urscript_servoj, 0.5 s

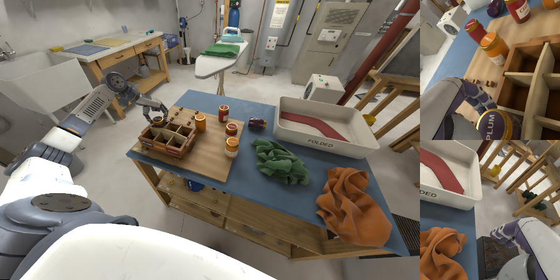R joints 100 83 -79 126 -112 92 -113, 460 -396 243, 0 0 -100, 88 -48 0, 96, tips 15 -12 123, 21 106 124, 4 106 125, -13 107 122, -28 104 102. L joints 29 66 -11 87 92 -79 -41, 530 457 107, 1 -1 -100, -72 70 -1, 45, tips 15 -16 124, 24 -76 125, 6 -76 125, -10 -42 56, -22 -42 51. Torso joints 632. Camera 124 29 543, 63 24 -74, 36 -93 0
servoj([1.7424, 1.4553, -1.3844, 2.1934, -1.9515, 1.6142, -1.9748]) # right
rq_move(0) # right
set_thumb([0.015, -0.012, 0.123]) # right
set_index([0.021, 0.106, 0.124]) # right
set_middle([0.004, 0.106, 0.125]) # right
set_ring([-0.013, 0.107, 0.122]) # right
set_little([-0.028, 0.104, 0.102]) # right
servoj([0.4998, 1.1481, -0.2001, 1.5167, 1.5980, -1.3702, -0.7193]) # left
rq_move(135) # left
set_thumb([0.015, -0.016, 0.124]) # left
set_index([0.024, -0.076, 0.125]) # left
set_middle([0.006, -0.076, 0.125]) # left
set_ring([-0.010, -0.042, 0.056]) # left
set_little([-0.022, -0.042, 0.051]) # left
set_torso([0.632])

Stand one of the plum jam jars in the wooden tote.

servoj([0.5015, 1.1484, -0.2006, 1.5177, 1.5972, -1.3717, -0.7177]) # left
rq_move(110) # left
set_thumb([0.015, -0.010, 0.124]) # left
set_index([0.024, -0.082, 0.125]) # left
set_middle([0.006, -0.082, 0.126]) # left
set_ring([-0.010, -0.043, 0.056]) # left
set_little([-0.021, -0.041, 0.051]) # left
